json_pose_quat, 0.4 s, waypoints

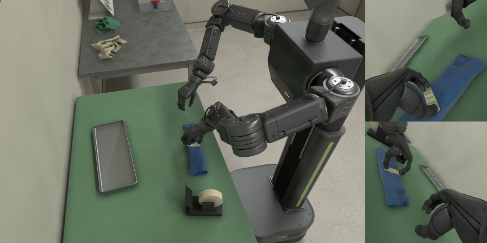R 445 -187 67, 12 7 -99, 84 52 14, 31, tips 12 17 104, 20 61 105, 5 61 105, -8 34 55, -18 33 50. L 452 -2 32, 0 0 -100, -98 21 0, 35, tips 13 -15 104, 20 -63 105, 5 -63 105, -8 -34 56, -18 -33 50. Base. Camera 621 750 912, -12 -70 -70, -98 18 -2
{"right": {"position": [0.445, -0.187, 0.067], "rotation": [0.035, 0.484, 0.872, 0.061], "gripper": 0.031, "thumb": [0.012, 0.017, 0.104], "index": [0.020, 0.061, 0.105], "middle": [0.005, 0.061, 0.105], "ring": [-0.008, 0.034, 0.055], "little": [-0.018, 0.033, 0.050]}, "left": {"position": [0.452, -0.002, 0.032], "rotation": [0.001, -0.628, 0.778, 0.000], "gripper": 0.035, "thumb": [0.013, -0.015, 0.104], "index": [0.020, -0.063, 0.105], "middle": [0.005, -0.063, 0.105], "ring": [-0.008, -0.034, 0.056], "little": [-0.018, -0.033, 0.050]}, "base": [0.000, 0.000, 0.000]}

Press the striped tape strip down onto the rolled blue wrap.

{"right": {"position": [0.444, -0.187, 0.067], "thumb": [0.012, 0.018, 0.104]}, "left": {"position": [0.447, -0.001, 0.030], "rotation": [0.002, -0.628, 0.778, -0.001], "thumb": [0.013, -0.016, 0.104], "index": [0.020, -0.064, 0.105], "middle": [0.005, -0.063, 0.104], "little": [-0.018, -0.034, 0.050]}}
